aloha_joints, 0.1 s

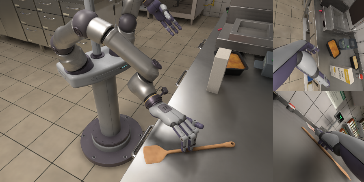R joints -12 57 74 50 -29 -63, 768 -141 -7, 51 -7 -85, 86 -1 52, 0, tips 71 105 88, 27 98 126, 6 103 133, -16 97 127. L joints -34 -4 127 112 -63 26, 385 217 203, 91 -11 -39, 18 -74 64, 106, tips 17 12 136, 28 -115 137, 5 -116 138, -18 -116 134. Camera 997 -509 549, -61 48 -63, 63 77 -2
[-0.586, -0.074, 2.219, 1.962, -1.099, 0.453, 1.00, 0.017, 0.012, 0.136, 0.028, -0.115, 0.137, 0.005, -0.116, 0.138, -0.018, -0.116, 0.134, -0.206, 0.988, 1.289, 0.873, -0.510, -1.092, 0.00, 0.071, 0.105, 0.088, 0.027, 0.098, 0.126, 0.006, 0.103, 0.133, -0.016, 0.097, 0.127]

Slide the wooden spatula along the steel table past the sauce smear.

[-0.586, -0.074, 2.219, 1.962, -1.098, 0.453, 1.00, 0.017, 0.012, 0.136, 0.028, -0.115, 0.137, 0.006, -0.116, 0.138, -0.018, -0.116, 0.134, -0.250, 0.994, 1.313, 0.902, -0.552, -1.092, 0.00, 0.071, 0.105, 0.087, 0.027, 0.098, 0.126, 0.005, 0.101, 0.133, -0.016, 0.096, 0.127]
